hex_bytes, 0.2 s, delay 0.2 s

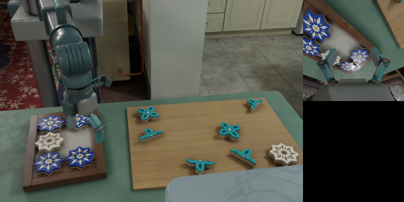R -181 568 637, -1 100 0, 81 0 -58, 91. Camera 637, 0 59 81, 100 0 0

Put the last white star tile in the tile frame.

95D9EF7FF80080284B0E3
